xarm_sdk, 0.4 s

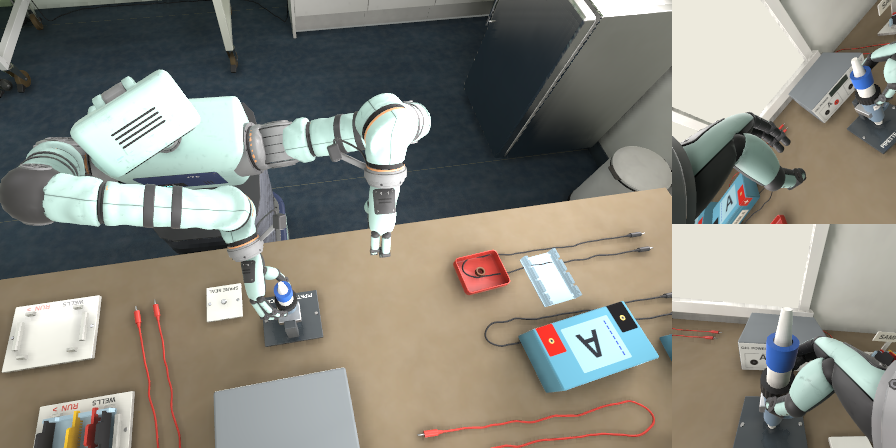R 506 231 153, 21 57 -79, 94 -35 -1, 40, tips 7 13 104, 18 66 105, 3 65 106. L 447 403 271, 0 0 -100, -100 1 0, 36, tips 13 -15 104, 17 -64 105, 3 -64 105. Base. Camera 723 285 875, -45 8 -89, 12 99 3
right.set_servo_cartesian([506.0, 231.2, 153.2, -179.6, -37.6, 69.1])
right.set_gripper_position(417)
right.move_thumb(7.5, 13.4, 103.6)
right.move_index(18.5, 65.6, 105.4)
right.move_middle(3.5, 65.5, 105.9)
left.set_servo_cartesian([447.1, 403.0, 271.2, 180.0, 0.0, -90.7])
left.set_gripper_position(379)
left.move_thumb(13.3, -15.3, 104.0)
left.move_index(17.4, -64.0, 105.3)
left.move_middle(3.1, -63.6, 105.2)
base.move(0.0, 0.0, 0.0)

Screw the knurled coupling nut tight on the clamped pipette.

right.set_servo_cartesian([500.2, 214.0, 176.6, -179.6, -37.6, 69.1])
right.set_gripper_position(742)
right.move_thumb(12.1, -3.7, 104.8)
right.move_index(17.4, 81.8, 105.5)
right.move_middle(3.4, 80.9, 105.9)
left.set_servo_cartesian([447.2, 402.8, 271.3, 180.0, 0.1, -90.7])
left.set_gripper_position(378)
left.move_thumb(13.2, -15.4, 104.0)
left.move_middle(3.1, -63.7, 105.2)
base.move(0.0, -0.1, 0.0)
